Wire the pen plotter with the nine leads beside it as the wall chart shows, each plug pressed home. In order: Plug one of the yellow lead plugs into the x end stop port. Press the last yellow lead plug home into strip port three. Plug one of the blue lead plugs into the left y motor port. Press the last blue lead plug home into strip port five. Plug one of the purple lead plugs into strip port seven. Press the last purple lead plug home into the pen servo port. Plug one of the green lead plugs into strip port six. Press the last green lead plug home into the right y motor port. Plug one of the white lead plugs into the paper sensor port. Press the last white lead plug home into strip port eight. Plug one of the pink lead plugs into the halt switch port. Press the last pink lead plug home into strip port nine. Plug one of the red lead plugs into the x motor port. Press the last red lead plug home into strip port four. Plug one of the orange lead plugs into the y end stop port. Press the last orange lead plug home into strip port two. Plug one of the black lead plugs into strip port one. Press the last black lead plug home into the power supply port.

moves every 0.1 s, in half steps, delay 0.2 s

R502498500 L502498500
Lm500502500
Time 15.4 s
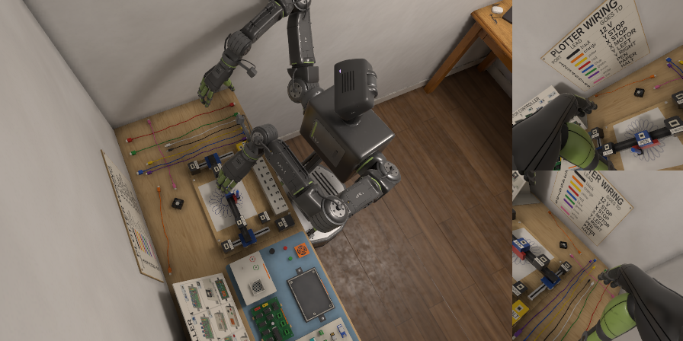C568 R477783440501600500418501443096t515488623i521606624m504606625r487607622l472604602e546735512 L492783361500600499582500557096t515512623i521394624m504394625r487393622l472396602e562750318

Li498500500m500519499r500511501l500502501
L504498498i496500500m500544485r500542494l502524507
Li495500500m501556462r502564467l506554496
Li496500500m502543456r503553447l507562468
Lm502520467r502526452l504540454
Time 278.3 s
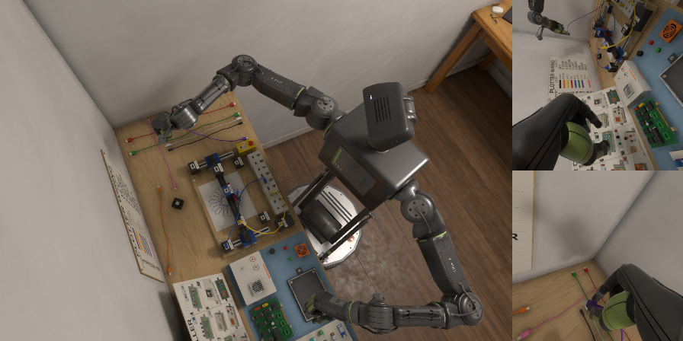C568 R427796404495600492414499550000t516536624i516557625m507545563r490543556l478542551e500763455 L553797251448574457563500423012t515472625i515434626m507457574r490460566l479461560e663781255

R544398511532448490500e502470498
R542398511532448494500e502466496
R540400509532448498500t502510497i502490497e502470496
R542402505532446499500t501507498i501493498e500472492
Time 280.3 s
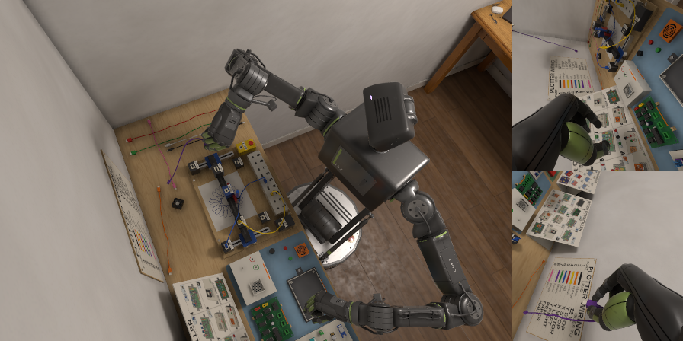C568 R477728361433574498503500400000t516536624i516558626m507545563r490543556l478541551e498740442 L554797251448574457564500423012t515472625i515434626m507457574r490460566l479461560e663781255

R547484411496446508500e487496448
R543486415496448506500e487500446
R537490421496454506500e489502446
R533490429494458506500
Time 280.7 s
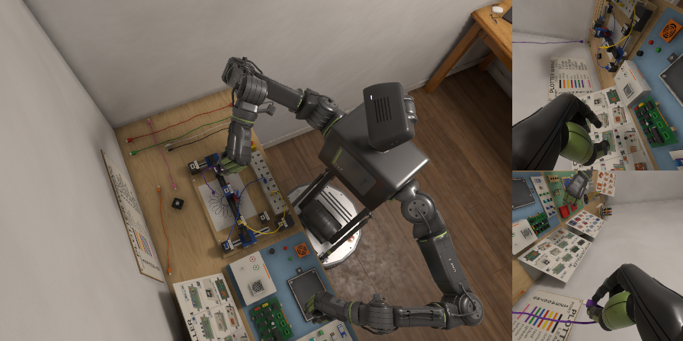C568 R486724342434570472539500408000t516536624i516558626m507545563r490543556l478541551e496738432 L554797251448574457564500423012t515472625i515434626m507457574r490460566l479461560e663781255

R529492440496462504500t501512496i502487496
R527492446496466502500t500508498i501492498
R521494454496474502500t500507498i501493498m500500501
R517494462496478502500r500500501l500500501
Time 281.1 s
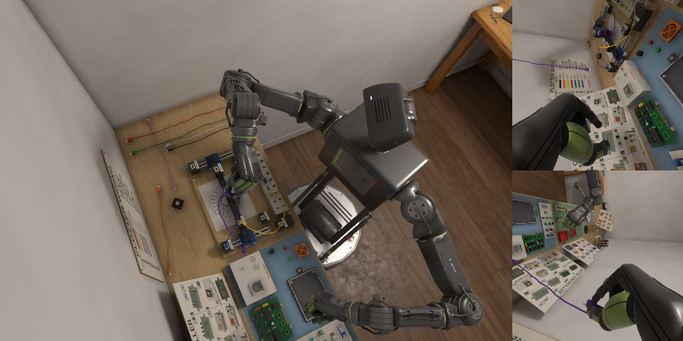C568 R495722324446567449569500428000t516536624i516558626m507545563r490543556l478541551e494738420 L554797251448574457564500423012t515472625i515434626m507457574r490460566l479461560e663781255

R516496470498482502500t501507498m500500502
R514496478498484502500
R508496488
hold
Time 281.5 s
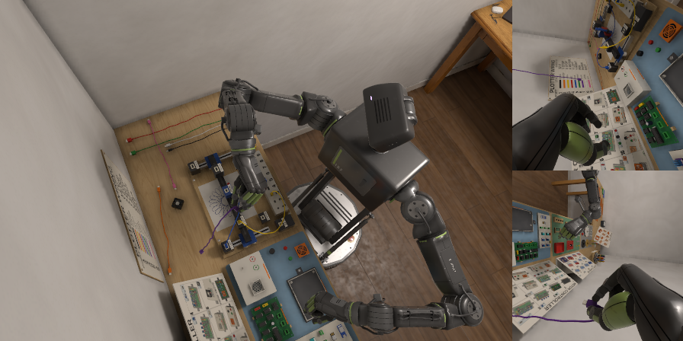C568 R499722315454565440579500439001t516536625i516558626m507545564r490543557l478541552e494739411 L554797251448574457564500423012t515472625i515434626m507457574r490460566l479461560e663781255

hold
hold
hold
hold
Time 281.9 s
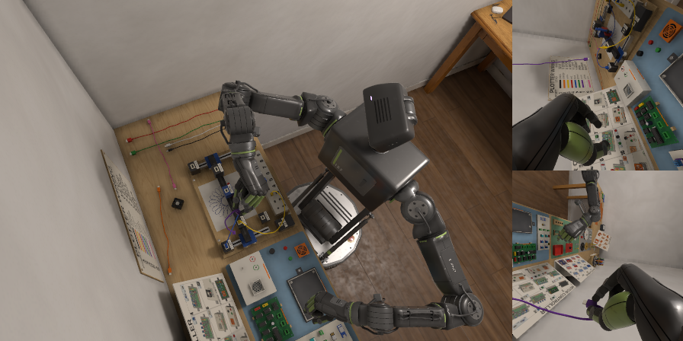C568 R499722313455564438581500441001t516536625i516558626m507545565r490543557l478541552e494739409 L554797251448574457564500423012t515472625i515434626m507457574r490460566l479461560e663781255

R500500506
hold
hold
hold
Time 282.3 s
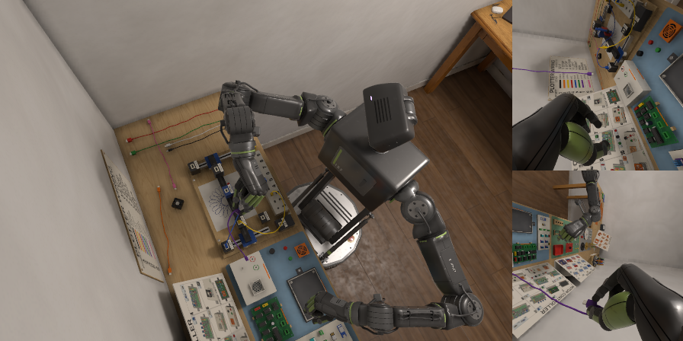C568 R499722314455564438581500441001t516536625i516558626m507545565r490543557l478541552e493739410 L554797251448574457564500423012t515472625i515434626m507457574r490460566l479461560e663781255

hold
hold
hold
hold
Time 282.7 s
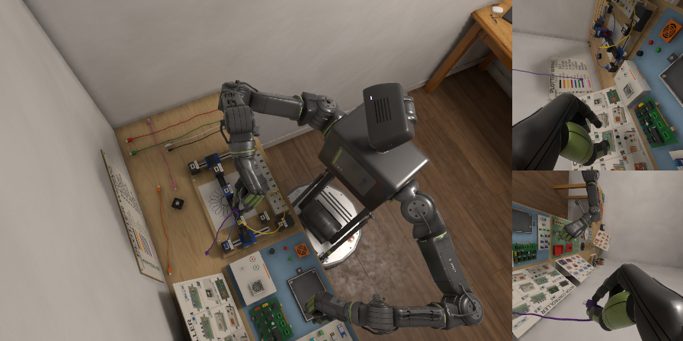C568 R499722314455564438581500441001t516536625i516558626m507545565r490543557l478541552e493739410 L554797251448574457564500423012t515472625i515434626m507457574r490460566l479461560e663781255

hold
hold
hold
hold
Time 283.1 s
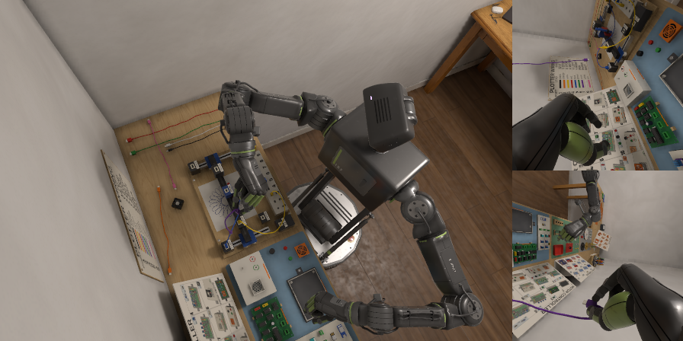C568 R499722314455564438581500441001t516536625i516558626m507545565r490543557l478541552e493739410 L554797251448574457564500423012t515472625i515434626m507457574r490460566l479461560e663781255

hold
hold
hold
hold
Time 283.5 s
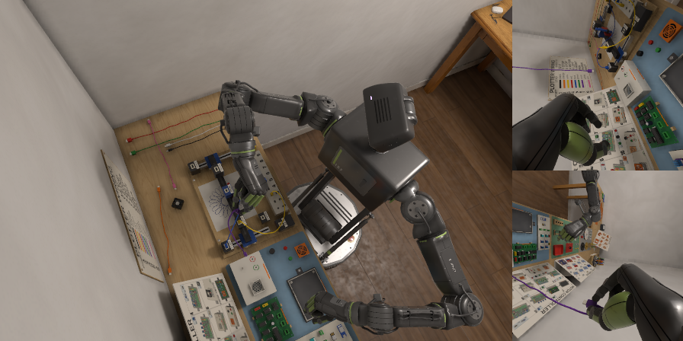C568 R499722314455564438581500441001t516536625i516558626m507545565r490543557l478541552e493739410 L554797251448574457564500423012t515472625i515434626m507457574r490460566l479461560e663781255

hold
hold
hold
B496500494
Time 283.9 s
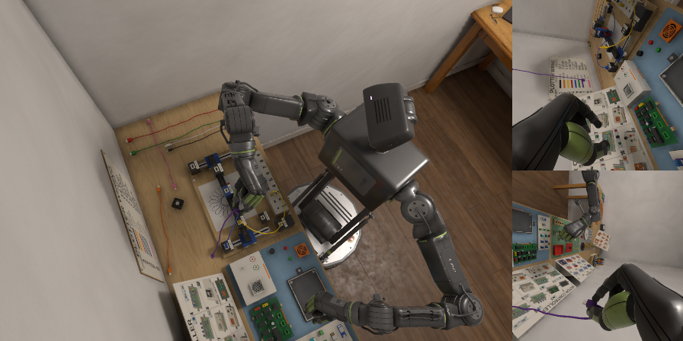C568 R499722314455564438581500441001t516536625i516558626m507545565r490543557l478541552e493739410 L554797251448574457564500423012t515472625i515434626m507457574r490460566l479461560e663781255

B488500482
B478501467
R509494514 B468501454
B460501443
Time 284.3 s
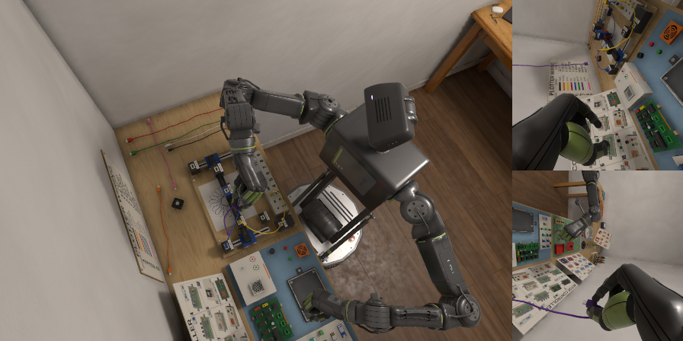C568 R498722318453565440579500438001t516536625i516558626m507545565r490543557l478541552e496739414 L551798254447575460561500421012t515472625i515434626m507457574r490460566l479461560e662781255

B455502434
B452503428
B450503426
B451502428
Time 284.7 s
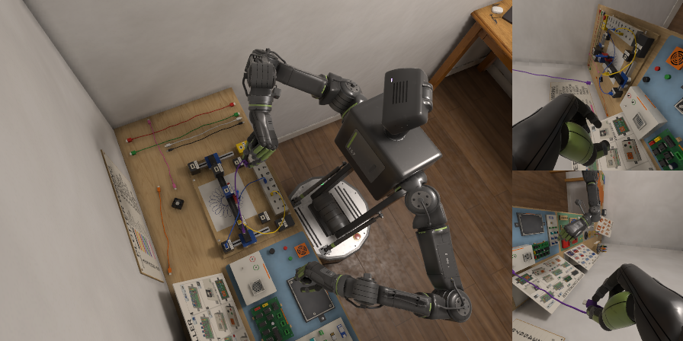C568 R506721351443564449567500425001t516536625i516558626m507545565r490543557l478541552e516739442 L546797278441574469546500411012t515472625i515434626m507457574r490460566l479461560e656780258

B454502433
B459502440
B466502449
Rt499507498r500499501l501500501 B475501462
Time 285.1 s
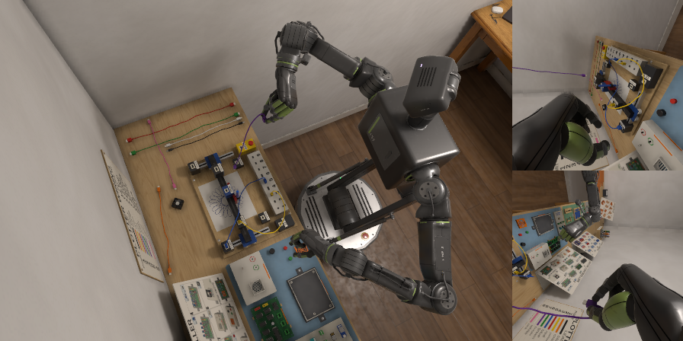C568 R519722385434564462550500413001t516536625i516558626m507545565r490543557l478541552e549739471 L543797305435574482526500404012t515472625i515434626m507457574r490460566l479461560e645781263

B485500477
B494500491
hold
hold
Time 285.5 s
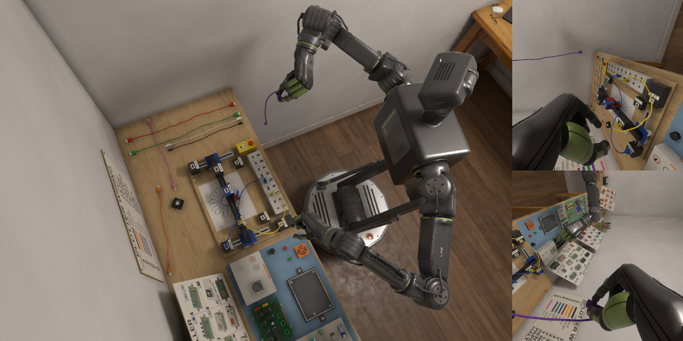C568 R529721399430564468541500409001t516536625i516558626m507545565r490542558l479541553e570740485 L544797317434574489517500401012t515472625i515434626m507457574r490460566l479461560e640781266

hold
hold
hold
hold
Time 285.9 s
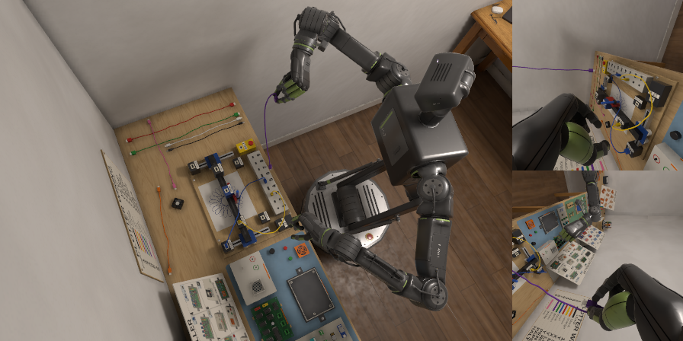C568 R527722398431565469541500409001t515536625i516558626m507545565r490542558l479541553e570739485 L543797317434575489517500401012t515472625i515434626m507457574r490460566l479461560e640781266

hold
hold
hold
hold
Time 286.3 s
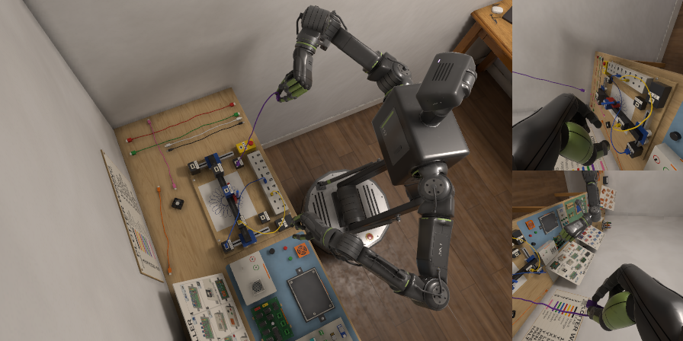C568 R528722399430564469541500409001t515536625i516558626m507545565r490542558l479541553e571739485 L544797317434574489517500401012t515472625i515434626m507457574r490460566l479461560e641781266

Rt501507498
hold
L503498505t500503500i500497500
L502498520500498500500
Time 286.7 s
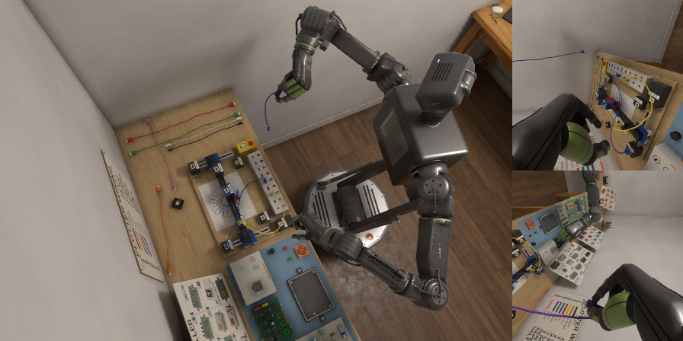C568 R528722399430565469541500409001t516536625i516558626m507545565r490542558l479541553e571739485 L543797317434574489517500401012t515472625i515434626m507457574r490460566l479461560e641781266

L500498539t500502500
R502498503 L499500557499496503500
L498500571499494503500
L500500586499492503500
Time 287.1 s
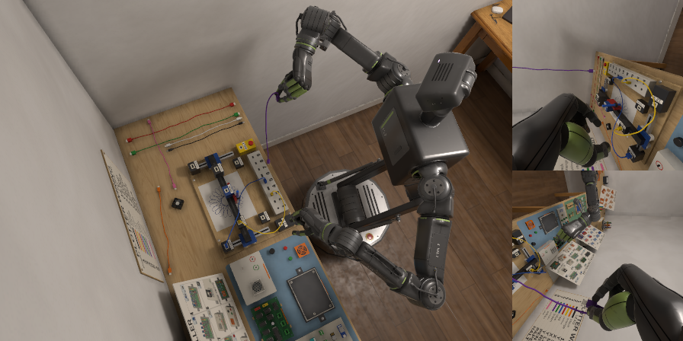C568 R528722399430564469541500409001t516536625i516558626m507545565r490542558l479541553e571739485 L543797322434574488518500402016t515475625i515432626m507457574r490460566l479461560e639782267

L497502597499492503500
L496502610499490503500
L494502620499490503500
L495502624499490503500
